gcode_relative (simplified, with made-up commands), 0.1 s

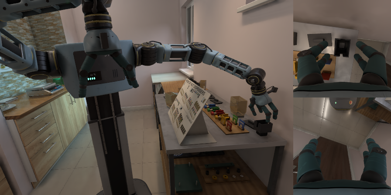R 411 -18 410, 0 0 -100, 0 100 0, 112, tips 19 -66 131, 19 66 131, -19 66 131, -19 -66 131. L 361 739 115, 9 33 -94, 96 -27 0, 66, tips 19 41 131, 19 -41 131, -19 -41 131, -19 40 131. Base. Camera 812 -70 494, -89 34 -30, 38 92 -9

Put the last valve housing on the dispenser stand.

T2 G91 G1 X0.1 Y0.1 Z-7.0 A0.0 B0.0 C-1.0 S66.0
